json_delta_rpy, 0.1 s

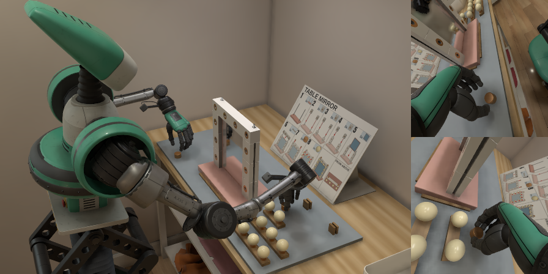R 589 -136 58, -1 1 -100, 34 94 0, 22, tips 15 29 124, 21 66 125, 4 66 125, -12 60 122, -28 63 109. L 406 367 68, 0 1 -100, -34 94 1, 42, tips 15 -18 125, 21 -75 125, 4 -76 125, -13 -76 122, -27 -78 109. Base. Camera -148 -1183 1026, 35 80 -49, 91 -41 -2

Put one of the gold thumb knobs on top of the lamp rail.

{"right": {"position": {"x": -0.6, "y": 5.2, "z": 23.1}, "rotation": {"roll": 0.0, "pitch": 0.0, "yaw": 0.6}, "grip": 0.07}}
